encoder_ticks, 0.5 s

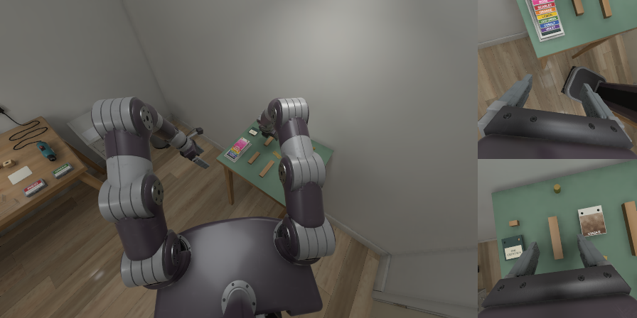R joints 1 56 3 81 -50 26 -93, 623 -277 76, 34 -35 -87, -71 -70 0, 75. L joints 2 41 5 102 43 40 69, 481 108 112, 2 -43 -90, -96 -26 10, 94. Torso joints 717. Base. Camera 15 -9 761, 56 -7 -83, -13 -99 0
2062,2685,2086,2972,1479,2347,994,75,2073,2510,2109,3212,2537,2499,2828,94,717,0,0,2048

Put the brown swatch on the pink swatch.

2199,2704,2099,2963,1430,2266,927,75,2073,2510,2109,3212,2537,2499,2829,94,717,0,0,2048
